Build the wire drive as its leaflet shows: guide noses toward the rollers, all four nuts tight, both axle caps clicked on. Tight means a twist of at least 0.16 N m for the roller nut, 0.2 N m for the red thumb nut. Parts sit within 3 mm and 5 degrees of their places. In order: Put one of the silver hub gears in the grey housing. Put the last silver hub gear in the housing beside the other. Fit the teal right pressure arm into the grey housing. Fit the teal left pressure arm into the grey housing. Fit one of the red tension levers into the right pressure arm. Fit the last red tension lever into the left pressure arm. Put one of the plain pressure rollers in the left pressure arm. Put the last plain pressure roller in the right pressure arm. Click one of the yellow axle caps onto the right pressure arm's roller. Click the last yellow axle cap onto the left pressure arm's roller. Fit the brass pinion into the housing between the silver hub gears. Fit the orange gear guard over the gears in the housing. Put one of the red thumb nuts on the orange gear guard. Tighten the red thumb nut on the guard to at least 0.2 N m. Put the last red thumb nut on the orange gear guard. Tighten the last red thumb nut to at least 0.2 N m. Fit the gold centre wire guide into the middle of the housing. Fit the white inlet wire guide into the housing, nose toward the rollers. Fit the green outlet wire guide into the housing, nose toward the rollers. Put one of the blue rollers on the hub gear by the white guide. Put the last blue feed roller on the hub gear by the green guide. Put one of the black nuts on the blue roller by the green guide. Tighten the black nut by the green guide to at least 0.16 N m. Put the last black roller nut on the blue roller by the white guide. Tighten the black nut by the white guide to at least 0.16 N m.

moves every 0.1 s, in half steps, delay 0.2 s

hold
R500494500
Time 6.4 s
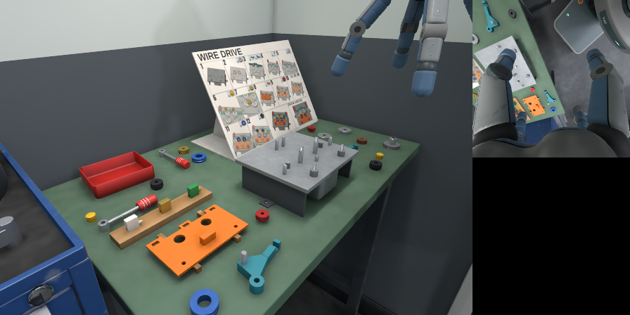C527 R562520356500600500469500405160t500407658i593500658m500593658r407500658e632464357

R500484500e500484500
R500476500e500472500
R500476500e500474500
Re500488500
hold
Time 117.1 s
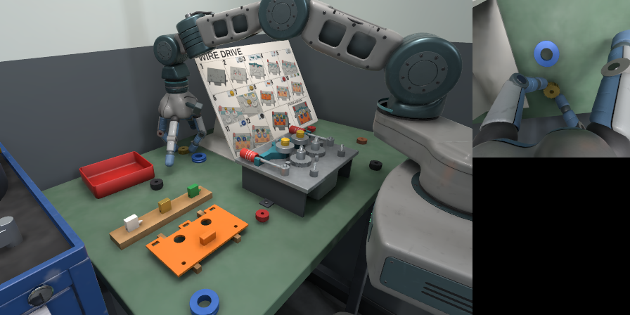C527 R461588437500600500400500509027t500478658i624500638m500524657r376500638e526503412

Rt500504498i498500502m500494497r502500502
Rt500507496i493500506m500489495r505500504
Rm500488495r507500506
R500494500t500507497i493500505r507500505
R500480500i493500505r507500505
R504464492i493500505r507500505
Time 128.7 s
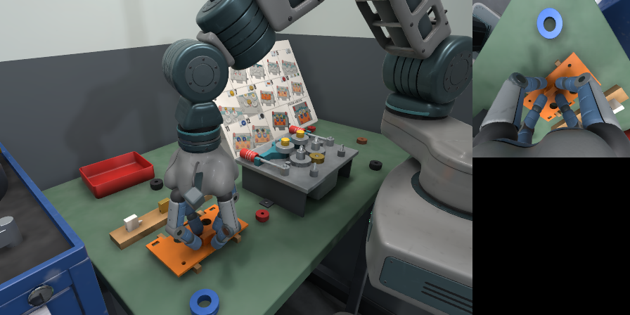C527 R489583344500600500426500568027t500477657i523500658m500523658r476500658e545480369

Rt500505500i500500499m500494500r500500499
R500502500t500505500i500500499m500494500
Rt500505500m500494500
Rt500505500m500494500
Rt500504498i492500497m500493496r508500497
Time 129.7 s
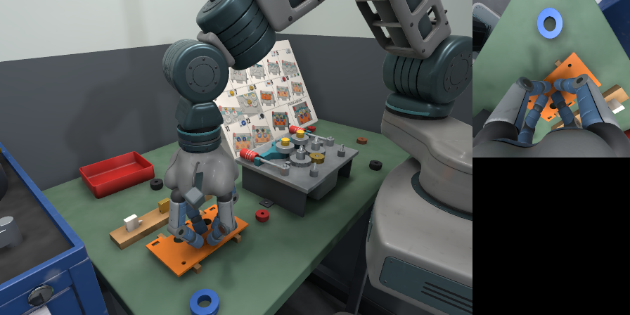C527 R489583343500600500426500567006t500487657i520500657m500512657r479500657e545480369

R529432522
R545420535
R563424547
R577438558503500500500
R587454563504500502500
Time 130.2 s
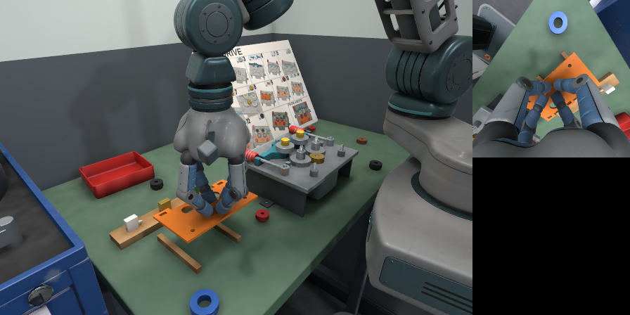C527 R494568348499600500426499567005t500487656i520500657m500512657r479500657e555472374

R591460565504500502500
R592464566504500502500
R592468566
R592478569503500500500
R593490570503500500500
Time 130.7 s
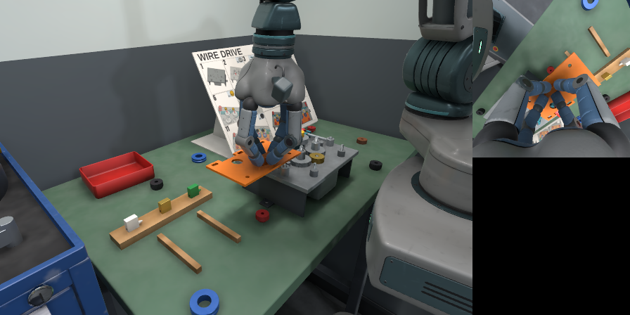C527 R516555363497600502426496567005t500487656i520500657m500512657r479500657e581462383

R592504569
R585514564
R568518553
R547516537
R525510521
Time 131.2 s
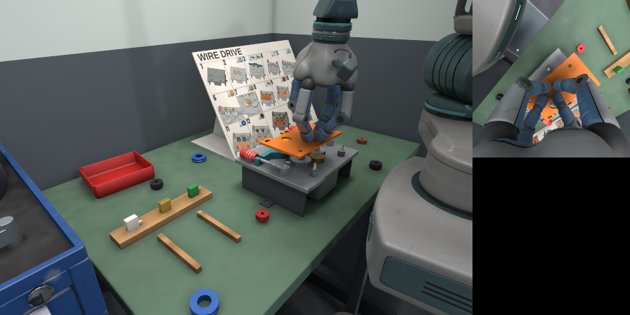C527 R539553381495600503426494567005t500487656i520500657m500512657r479500657e608460387

hold
R504500502
hold
hold
hold
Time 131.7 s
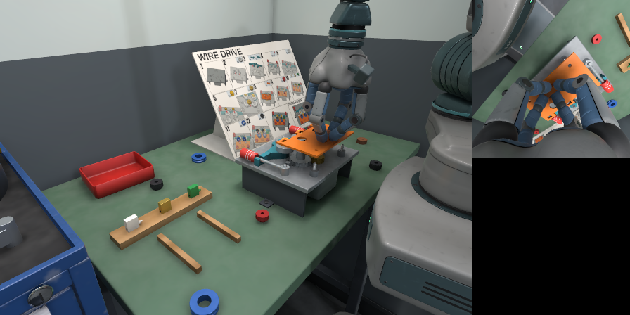C527 R546556386496600504426495567005t500487656i520500657m500512657r479500657e614460386

R500506500
R502512499
R502516499
R500516500
R500516500
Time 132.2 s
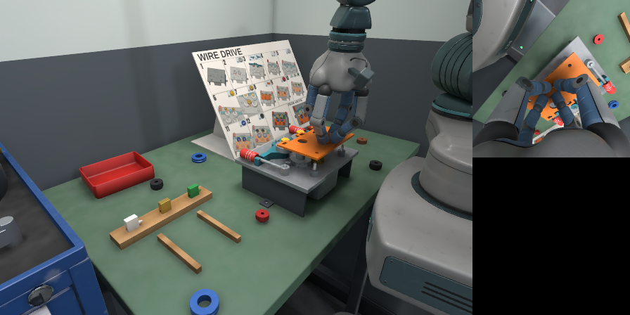C527 R546557386496600504426495567005t500487656i520500657m500512657r479500657e613460386

R500514500
R500512500
R500512500
R500512500
R500512500
